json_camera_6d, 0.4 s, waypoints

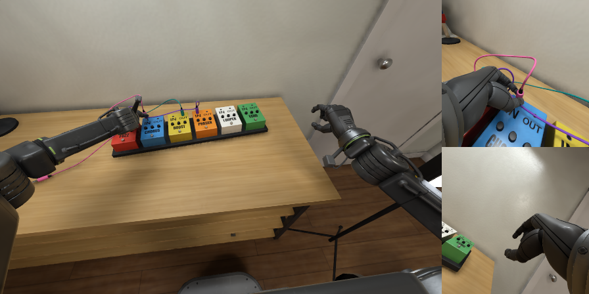R 279 -87 517, -16 -19 97, -13 -97 -21, 15, tips 13 20 104, 13 59 105, 5 36 62, -8 34 55, -18 33 50. L -319 -135 724, 35 -6 93, 89 34 -31, 2, tips 13 -29 104, 14 -48 105, 6 -37 53, -9 -36 47, -18 -35 42. Base. Head -6 49. Camera 559, 0 -66 -76
{"right": {"position": [0.279, -0.087, 0.517], "rotation": [-0.979, 0.156, -0.134, -0.126, -0.970, -0.208], "gripper": 0.015, "thumb": [0.013, 0.020, 0.104], "index": [0.013, 0.059, 0.105], "middle": [0.005, 0.036, 0.062], "ring": [-0.008, 0.034, 0.055], "little": [-0.018, 0.033, 0.050]}, "left": {"position": [-0.319, -0.135, 0.724], "rotation": [0.293, -0.940, -0.175, 0.889, 0.335, -0.311], "gripper": 0.002, "thumb": [0.013, -0.029, 0.104], "index": [0.014, -0.048, 0.105], "middle": [0.006, -0.037, 0.053], "ring": [-0.009, -0.036, 0.047], "little": [-0.018, -0.035, 0.042]}, "base": [0.000, 0.000, 0.000], "head": [-0.112, 0.855]}

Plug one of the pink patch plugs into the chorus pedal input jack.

{"right": {"position": [0.278, -0.088, 0.517], "rotation": [-0.979, 0.157, -0.133, -0.127, -0.970, -0.207], "gripper": 0.015, "thumb": [0.013, 0.020, 0.104], "index": [0.013, 0.059, 0.105], "middle": [0.005, 0.036, 0.062], "ring": [-0.008, 0.033, 0.056], "little": [-0.018, 0.033, 0.050]}, "left": {"position": [-0.319, -0.131, 0.728], "rotation": [0.294, -0.940, -0.173, 0.889, 0.336, -0.312], "gripper": 0.000, "thumb": [0.016, -0.057, 0.090], "index": [0.019, -0.020, 0.089], "middle": [0.006, -0.037, 0.053], "ring": [-0.009, -0.036, 0.046], "little": [-0.018, -0.035, 0.043]}, "base": [0.000, 0.000, 0.000], "head": [-0.114, 0.854]}
